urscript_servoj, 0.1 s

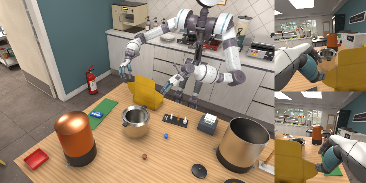R joints 42 58 -37 99 50 -33 48, 776 -338 247, 33 45 -83, 94 -14 30, 40, tips 21 28 153, 30 88 154, 6 88 154. L joints 49 31 -48 106 13 -59 74, 768 21 246, 35 -43 -83, -94 -18 -30, 40, tips 21 -27 153, 29 -88 155, 6 -88 154. Torso joints 556. Base. Camera 1755 476 1000, -66 -48 -58, -58 81 0
servoj([0.7413, 1.0198, -0.6544, 1.7251, 0.8794, -0.5790, 0.8401]) # right
rq_move(169) # right
set_thumb([0.021, 0.028, 0.153]) # right
set_index([0.030, 0.088, 0.154]) # right
set_middle([0.006, 0.088, 0.154]) # right
servoj([0.8539, 0.5437, -0.8403, 1.8562, 0.2182, -1.0279, 1.2990]) # left
rq_move(169) # left
set_thumb([0.021, -0.027, 0.153]) # left
set_index([0.029, -0.088, 0.155]) # left
set_middle([0.006, -0.088, 0.154]) # left
set_torso([0.556])
set_base([0.000, 0.000, 0.0000])

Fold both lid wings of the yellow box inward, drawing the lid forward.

servoj([0.7248, 1.0016, -0.6524, 1.7232, 0.8456, -0.5730, 0.8547]) # right
rq_move(177) # right
set_thumb([0.021, 0.030, 0.153]) # right
set_index([0.030, 0.087, 0.154]) # right
servoj([0.8378, 0.5256, -0.8457, 1.8422, 0.1893, -1.0168, 1.3047]) # left
rq_move(175) # left
set_thumb([0.021, -0.028, 0.153]) # left
set_index([0.029, -0.087, 0.155]) # left
set_base([0.000, 0.000, -0.0002])
